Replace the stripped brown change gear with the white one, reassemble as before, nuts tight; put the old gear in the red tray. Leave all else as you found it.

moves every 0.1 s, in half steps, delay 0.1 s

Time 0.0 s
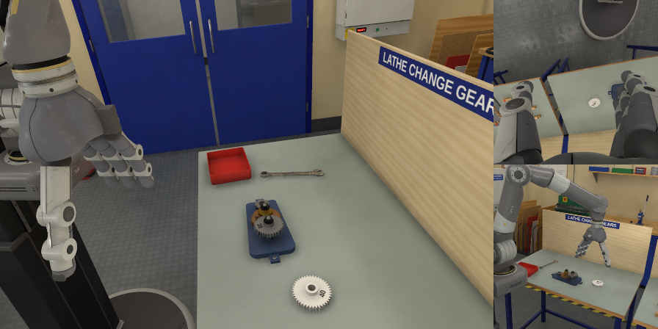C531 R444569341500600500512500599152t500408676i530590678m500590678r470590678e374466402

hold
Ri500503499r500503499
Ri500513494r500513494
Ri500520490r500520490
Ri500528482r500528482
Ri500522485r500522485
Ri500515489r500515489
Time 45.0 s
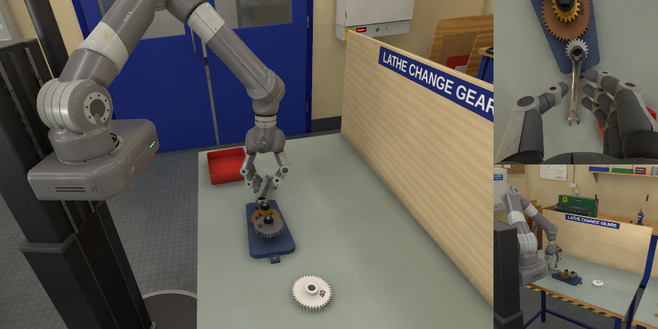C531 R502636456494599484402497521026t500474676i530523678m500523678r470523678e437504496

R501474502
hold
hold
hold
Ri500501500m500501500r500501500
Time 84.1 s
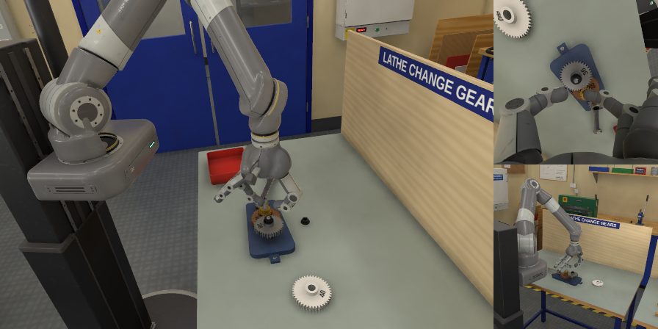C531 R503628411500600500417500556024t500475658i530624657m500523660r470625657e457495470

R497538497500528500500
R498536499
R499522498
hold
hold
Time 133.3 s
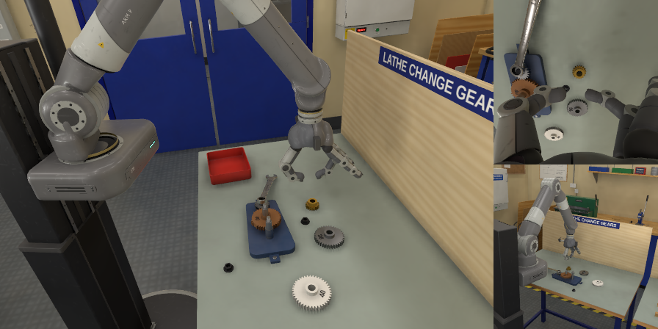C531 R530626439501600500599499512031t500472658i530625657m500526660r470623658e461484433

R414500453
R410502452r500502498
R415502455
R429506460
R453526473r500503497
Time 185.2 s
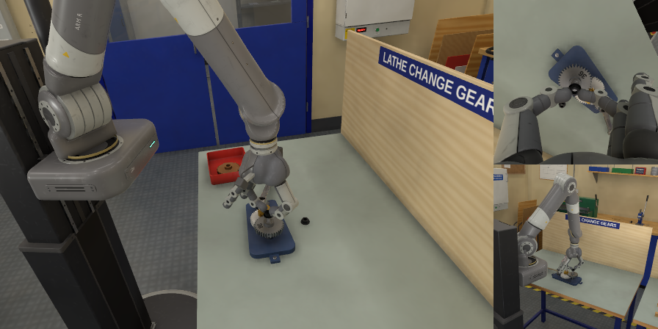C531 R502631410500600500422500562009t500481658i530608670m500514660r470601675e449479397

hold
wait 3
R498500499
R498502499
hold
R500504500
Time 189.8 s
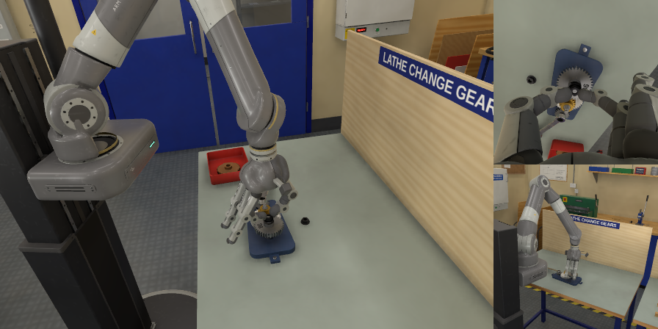C531 R502634410500600500402500482009t500481658i530608670m500514660r470601674e460489456

R501502504499614502500
R501502504500606500500t500503498m500493496r500505497
R501502502500564500500t500501499m500498499r500502499
R501502502500520500500t500499500m500501500r500501500
Rt500498500m500502500r500499500
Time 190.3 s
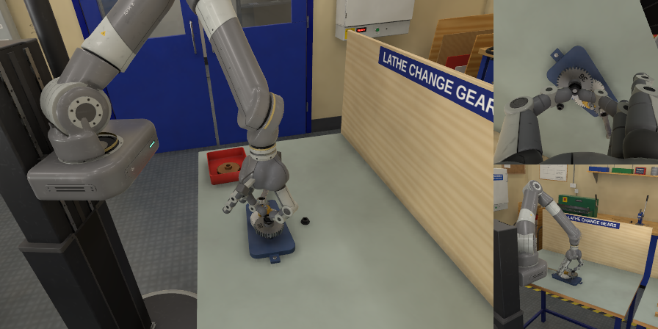C531 R502634410500600500421501562010t500481658i530608670m500514660r470602674e460496468

Rt500496500m500504500
R498500499t500496500i500502499m500505500r500502499
Ri500509494r500512492
Rt500499500i500507495r500515490
R500500500501492502500i500513490r500510493
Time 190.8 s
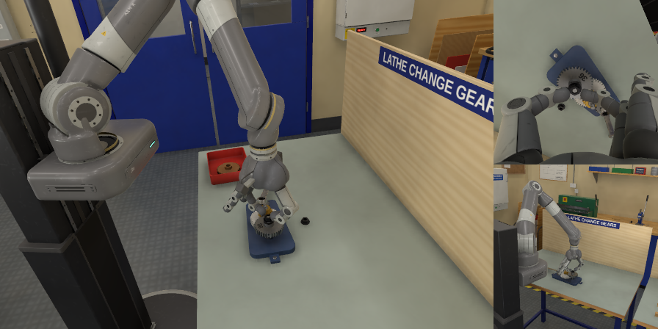C531 R502634411500600500421501562018t500478658i530611668m500519660r470607671e460496468

R500500500501450502500r500515488
R499500498500406500500i500509492r500511491
R497500497500388500500i500505496r500509493
R497500497500386500500i500504496r500509492
R501500498500386500500i500504496r500505496
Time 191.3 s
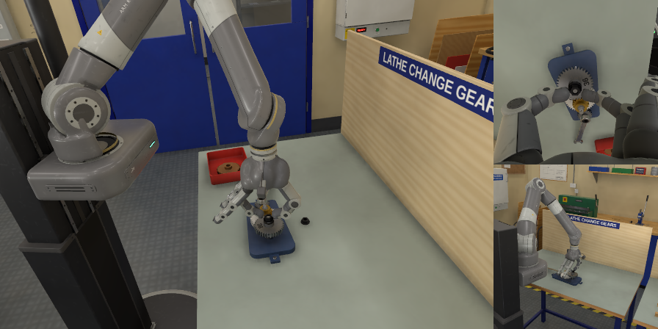C531 R502634410500600500400500495019t500477658i530622660m500520660r470620661e460488456

R501498498500384500500i500502498r500503497
R501498498502386499500
R500500500501386502500r500501499
R502500499500386500500r500504497
R502500499502386499500
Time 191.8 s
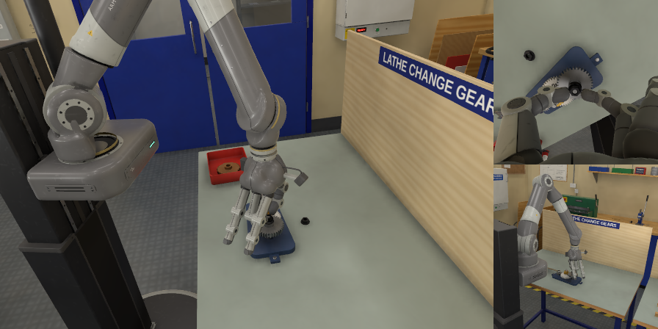C531 R502634410500600499462499407019t500477658i530625657m500520660r470622660e458482440

R501500498500386500500r500502498
R502498499500386500500
R501500502501386502500
R502500501500386500500
R502500501500386500500
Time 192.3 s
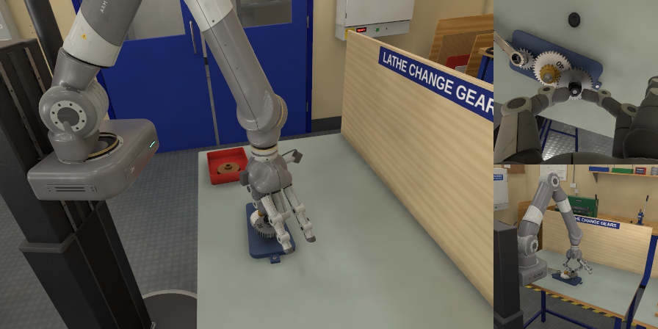C531 R503634410500600500567500426019t500477658i530624657m500520660r470625657e457480428

R500500500501386502500
R500500500501388502500
R501500502502386499500
R499498502502386499500
R498498501500386500500
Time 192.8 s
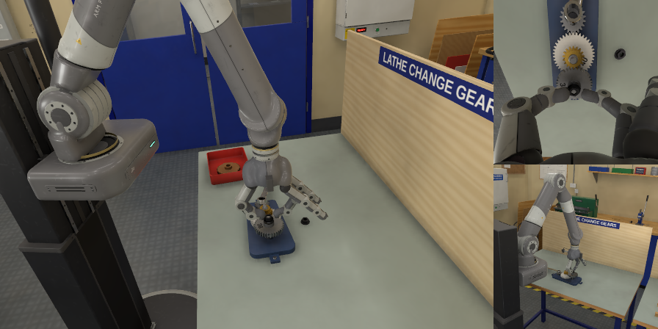C531 R503634410500600500596500528019t500477658i530624657m500520660r470625657e455479416

R499500502500388500500
R499502502500386500500
R498500501500386500500
R498500499500386500500
R498500499500386500500
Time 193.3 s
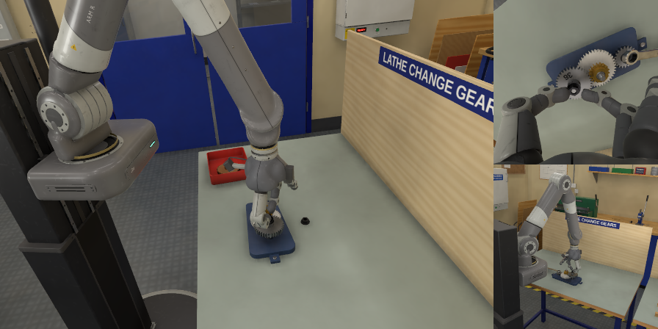C531 R503634411500600500517500599019t500477658i530624657m500520660r470625657e453479405

R498500499501386502500t500505500m500496500
R498500499501386502500m500495500
R500500500500394500500t500505500
R498500501500436500500t500504500m500495500
R498500501500480500500t500499499m500495500
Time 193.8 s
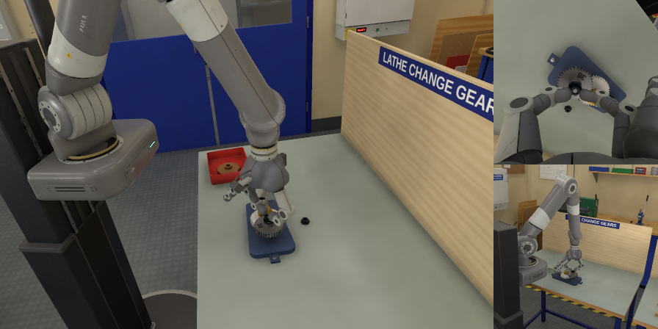C531 R502634410500600500423500564010t500482658i530624657m500515660r470625657e452481396

Rt500498499m500499500
Rt500501498i500499501m500498498r500499501
R502502499500510500500t500504498i500494505m500496497r500494505
R502500499500550500500t500505498i500493506m500493496r500493506
R502500501500594500500i500492506r500493506
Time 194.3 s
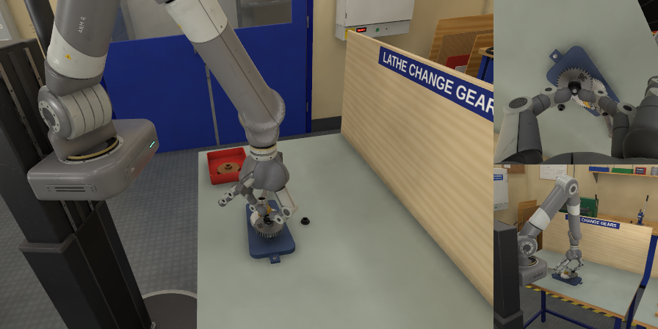C531 R502634411500600500426500568010t500481658i530622660m500514660r470622659e452481397

R502500501500614500500t500505498i500492506m500492496r500492506
R502500501500616500500i500492506r500492506
R502500501500616500500i500492505r500492506
R502500501500614500500i500492505r500492505
R502500501500614500500i500492505r500492505
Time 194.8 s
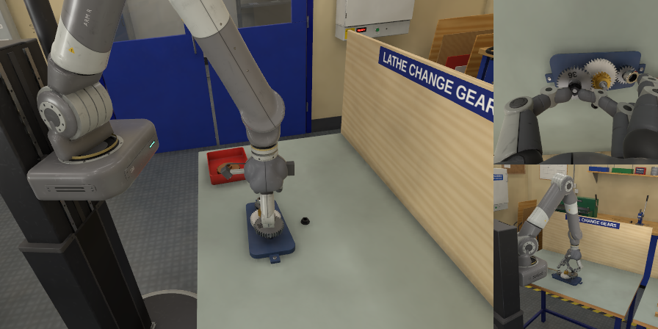C531 R503634411500600500526500596009t500481658i530610668m500514660r470611668e454479407

R502500499500614500500i500492505r500493504
R502500499500614500500i500492505r500492504
R502500499498616501500i500493504
R502500499498616501500t500506497r500494503e506500550
R500500500499614498500r500494503
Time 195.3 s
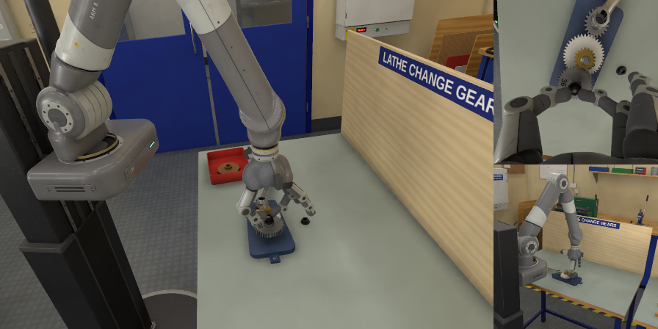C531 R503634410499600500598501518009t500481658i530599675m500514660r470600674e456479419

R500500500499614498500
R500502500500614500500
R500502500500614500500
R501500502500614500500
R501500502498614501500
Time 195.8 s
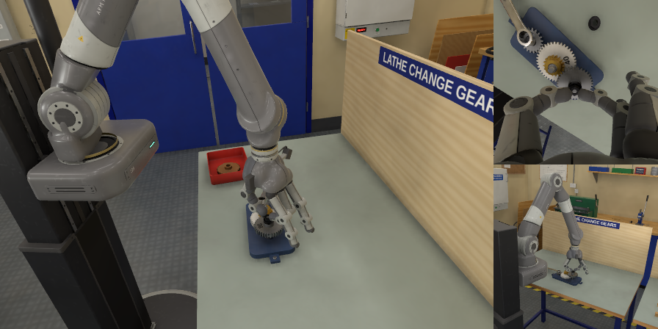C531 R503634410500600500559500420009t500481658i530598676m500514660r470595676e457480429

R500502500498614501500
R500502500500614500500
R498502501500616500500
R499502502500614500500
R499502502500614500500
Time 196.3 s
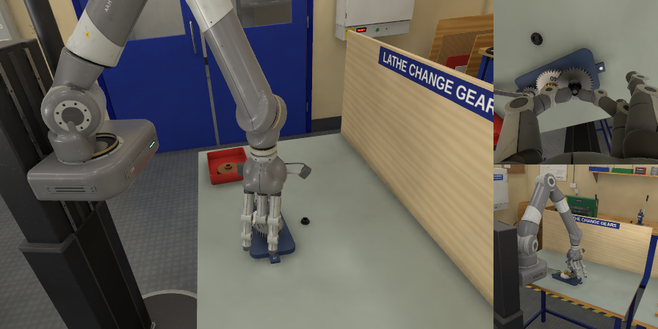C531 R502634410500600500453500412009t500481658i530598676m500514660r470595676e458483443

R499502502500616500500
R499502502499616502500
R499502502499614502500
R499502504500614500500
R501502504500614500500
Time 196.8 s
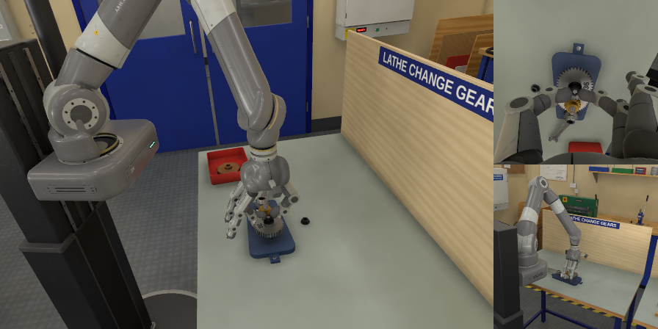C531 R502634410500600500400500504009t500482658i530598676m500514660r470595676e460491459

R501502504500606500500t500504498m500494498
R501502502500564500500t500501499m500498499
R501500502500520500500t500499500m500501500
Rt500498500m500502500
Rt500496500m500504500
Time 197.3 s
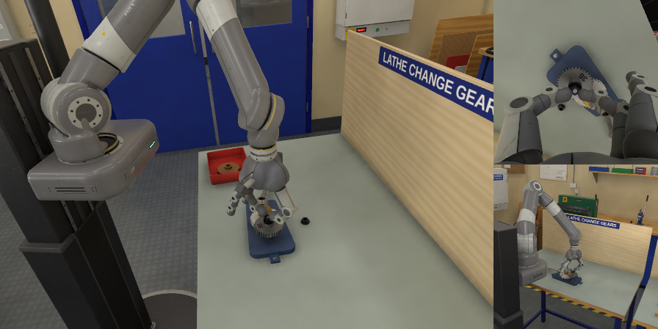C531 R502634411501600500422500562010t500481658i530598676m500515660r470595676e460496467

Rt500496500i500509495m500505500r500510495
Ri500516491r500517491
Rt500499500i500520487r500517490
Ri500517487r500516489
Ri500510491r500512491
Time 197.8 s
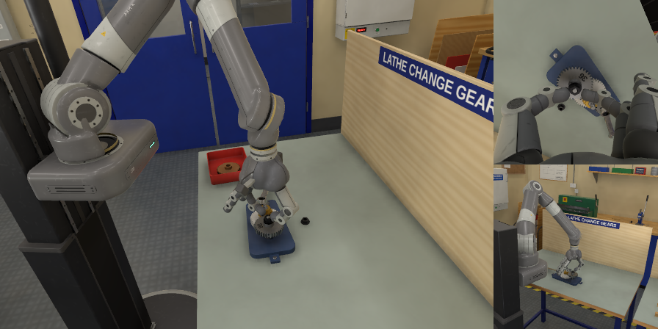C531 R502634411500600500421500562019t500478658i530614666m500520660r470611668e460496467

R499500498500492500500i500509492r500512491
R498502499500450500500i500508493
R498502499501406502500
R499498498500388500500i500506494r500502498
R501498498500386500500i500503497
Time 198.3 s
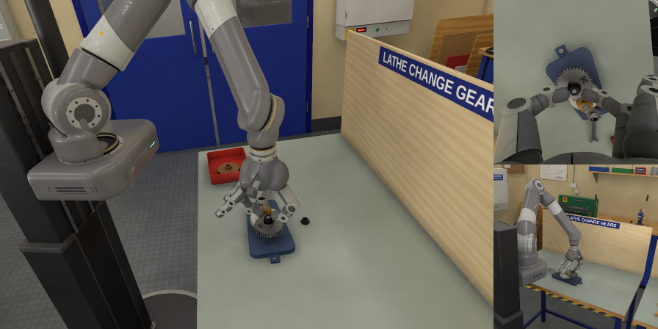C531 R502635410500600500401500517019t500478658i530619662m500520660r470624658e460490458

R499498498500386500500i500503497
R501500498500386500500i500503497
R501500498500384500500i500507494
R502500499500384500500i500507494
R502498499500386500500
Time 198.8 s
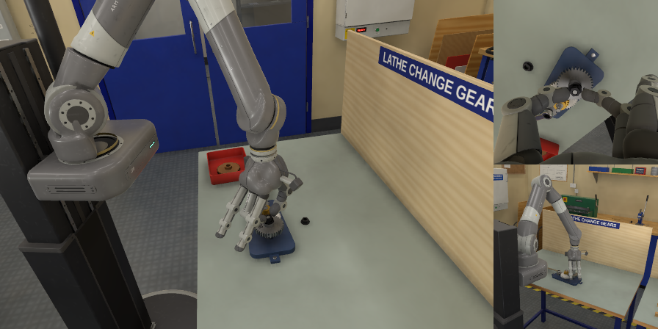C531 R502635410500600499442500418019t500478658i530620661m500520660r470625657e458483443

R502498499501386502500
R502500499501386502500
R502500499502386499500
R500500500502388499500
R500500500500386500500
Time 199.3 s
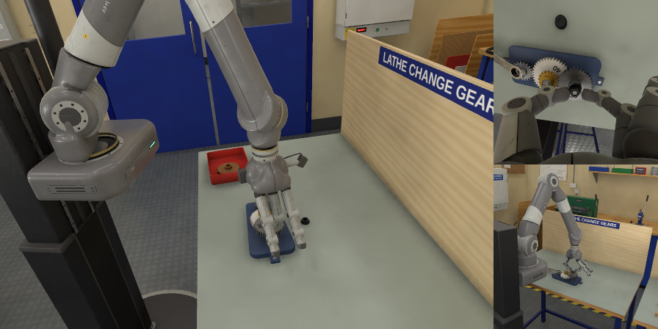C531 R503635410500600500548500413019t500478658i530625657m500520660r470625657e457480429

R501500502500386500500
R501500502501386502500
R501500502501386502500
R501500502500386500500
R500500500500386500500
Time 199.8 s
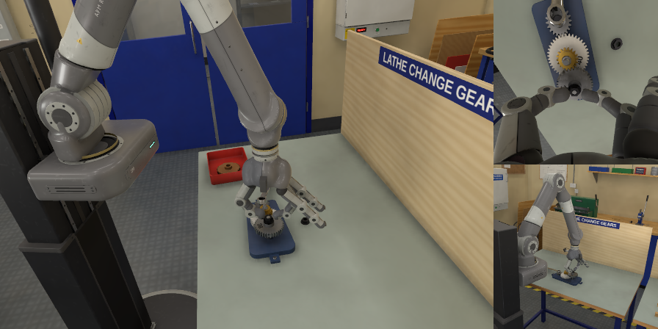C531 R503635410500600500600500506019t500478658i530625657m500520660r470625657e456479418

R498498501500386500500
R498500501500386500500
R498500501500388500500
R499500502501386502500
R498500501501386502500
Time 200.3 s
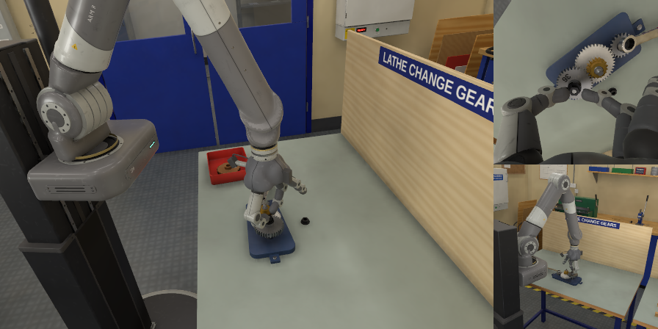C531 R503635411500600500538500592019t500478658i530625657m500520660r470625657e454479407

R498500499500386500500
R498500499500386500500t500505500m500496500
R498500501500386500500m500495500
R500500500500394500500t500505500m500495500
R499500498501436502500t500499500m500495500
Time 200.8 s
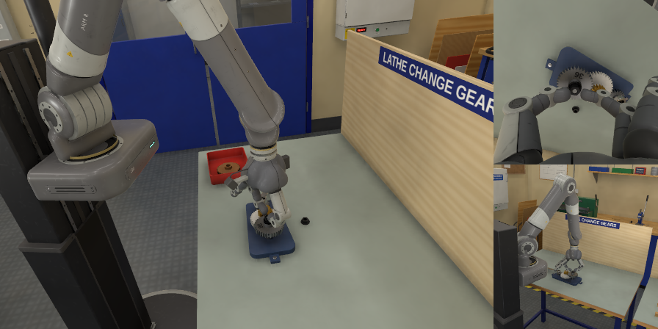C531 R502635411500600500434501575012t500481658i530625657m500516660r470625657e452481397

Rm500495500
R500500500500500500500t500499499m500499499
Rt500502499i500499501m500497498r500498502
Rt500505497i500495504m500494496r500493506
Rt500505498i500491508m500492496r500493506
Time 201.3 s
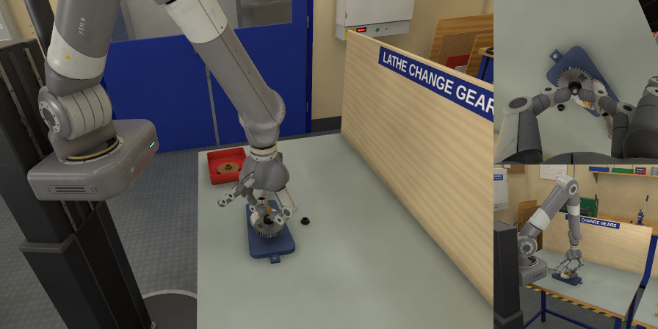C531 R502635410500600500421500562010t500481658i530624657m500514660r470624658e452482395

R500500500r500492506
R501500502500536500500t500505498i500492506r500492506
R502500501500584500500i500492506r500492506
R502500501500610500500i500492506r500492505
R502502501500614500500i500492505r500492505
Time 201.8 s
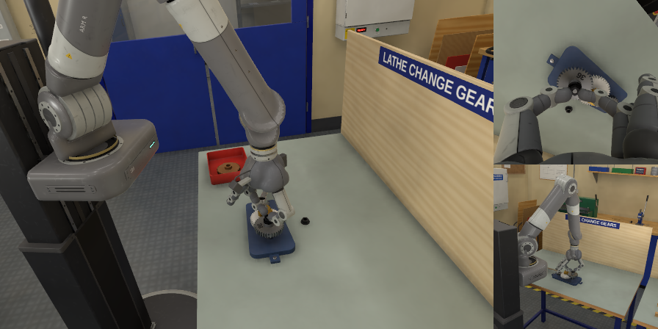C531 R502635411500600500454500589009t500481658i530612667m500514660r470612667e453481400

R502502501500614500500i500495503r500492505
R502500501500616500500i500498501r500492505
R502500501500616500500i500497502r500492505e508496545
R502502501500614500500i500496502r500494503
R502502501499614498500
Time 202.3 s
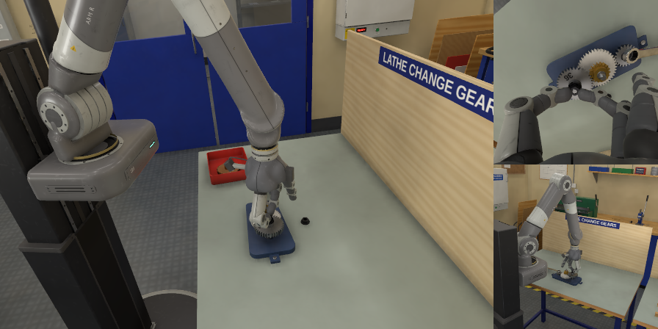C531 R503635410499600500560500580009t500481658i530605672m500514660r470600674e455479412

R502500499499614498500
R502500499500614500500i500497501r500498501
R502502499500616500500i500496502r500497501
R500502500500616500500
R500502500500614500500i500496502
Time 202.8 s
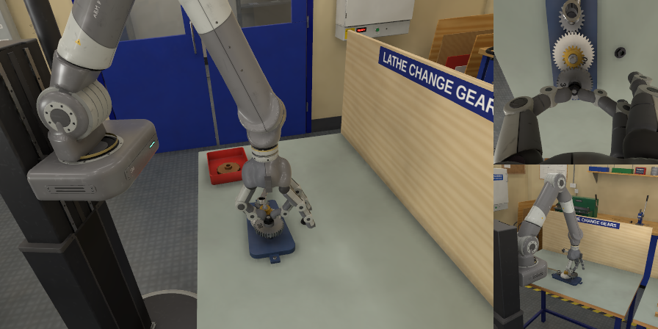C531 R503635410500600500598500480009t500481658i530599674m500513660r470596676e456479422

R500502500500614500500
R500502500500614500500
R501502502498614501500
R501502502498614501500
R501502502500614500500
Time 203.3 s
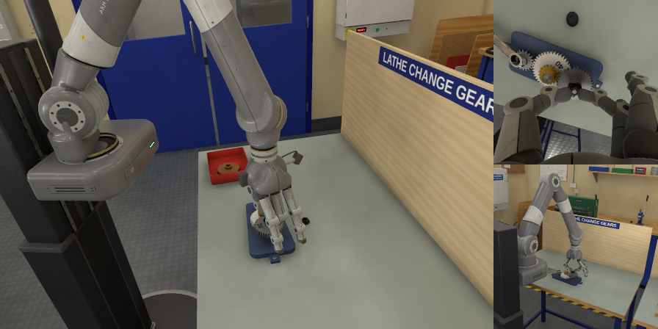C531 R502635410500600500525500403009t500481658i530596676m500514660r470595676e458481434

R498500501500614500500
R499502502500614500500
R499502502500616500500
R499502502500616500500
R499502502501614502500
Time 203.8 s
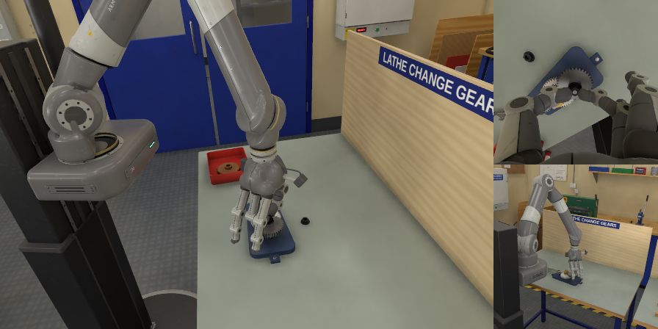C531 R502635410500600500424500436009t500482658i530596676m500514660r470595676e459485448

R499502504501614502500
R499502504498614501500
R499502504498614501500
R501502504500614500500i500499500m500493496
R501502504500580500500t500502499m500497499
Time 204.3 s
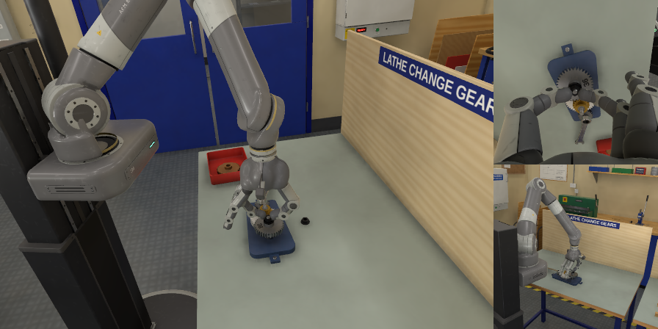C531 R502635410500600500409500541009t500482658i530596676m500514660r470595676e461494465

R501502502500530500500t500499500i500501500m500501500
Rt500498500i500501500m500502500
Rt500496500m500504500
Rt500495500m500505500
R498500501501500502500t500497500i500512493r500514493
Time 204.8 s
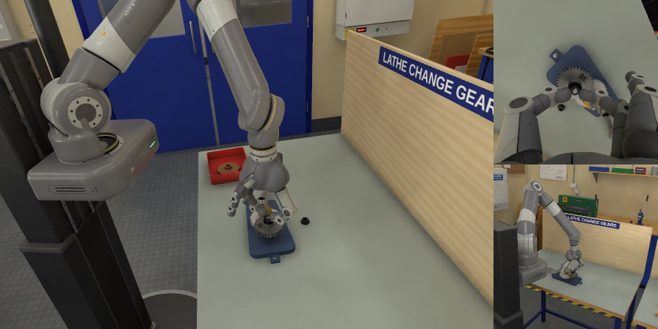C531 R502635411500600500421500562014t500479658i530597676m500517660r470595676e461496467

Ri500520488m500503500r500520489
R499500498500498500500i500520487r500520488
R499500498500464500500i500515489r500515489
R498500499500416500500i500510492r500512491
R499500498500390500500t500501500i500508494r500509493
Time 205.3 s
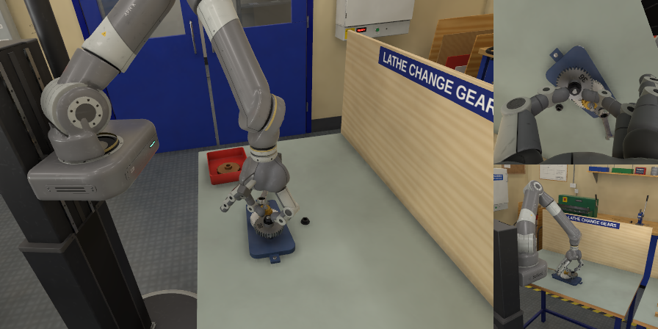C531 R502635411500600500410500544020t500477658i530618662m500520660r470617663e461493463

R499498498500386500500
R501498498500386500500i500502498r500502498
R501500498500386500500
R501500498500386500500i500502498
R501498498502386499500i500504496r500503497
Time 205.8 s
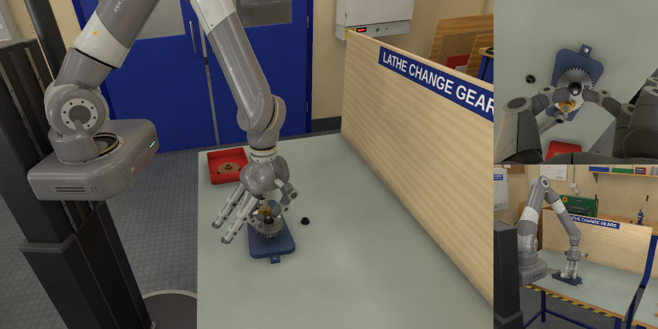C531 R502635410500600499421500439019t500478658i530622660m500520660r470622659e459485447

R500498500502386501500
R502500499501386502500
R502500499500386500500
R502500499500386500500
R502500499500386500500
